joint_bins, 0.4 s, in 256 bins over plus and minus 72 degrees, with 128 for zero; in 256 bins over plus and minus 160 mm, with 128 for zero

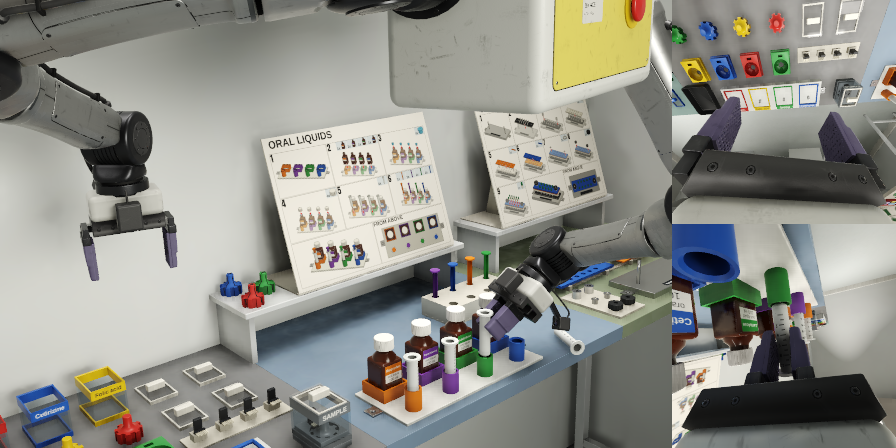R joints -33 6 19 96 72 -70 75, 191 -272 943, 37 69 -63, -89 46 -1, 16. L joints 80 46 -110 105 74 -66 36, 472 231 1159, 0 0 -100, -47 -88 0, 94. Torso joints 676. Base. Camera -389 795 1486, 63 -73 -28, -77 -64 -5

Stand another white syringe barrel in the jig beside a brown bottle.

129 128 128 126 128 128 127 0 128 128 128 128 128 128 128 255 128 128 128 128
